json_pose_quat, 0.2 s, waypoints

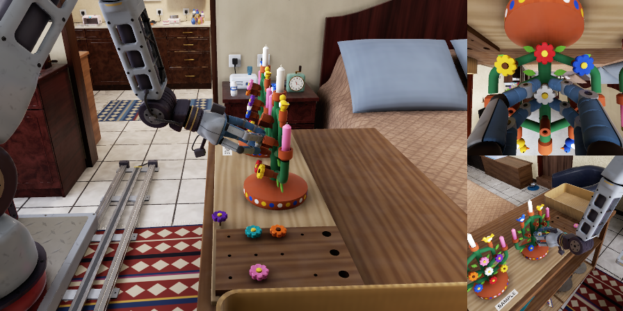R 737 396 161, 93 0 -37, -1 100 -2, 11, tips 19 -14 145, 18 13 145, -18 13 145, -18 -14 146. Base. Camera 652 -433 512, 3 90 -42, 100 -4 -1
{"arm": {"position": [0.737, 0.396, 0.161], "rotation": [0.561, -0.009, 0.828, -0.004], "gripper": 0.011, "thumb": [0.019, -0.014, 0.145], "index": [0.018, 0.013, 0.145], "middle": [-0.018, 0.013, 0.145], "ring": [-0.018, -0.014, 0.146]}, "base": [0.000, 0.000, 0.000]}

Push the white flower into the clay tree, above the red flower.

{"arm": {"position": [0.738, 0.396, 0.161], "rotation": [0.561, -0.009, 0.827, -0.004], "gripper": 0.012, "ring": [-0.018, -0.014, 0.145]}}
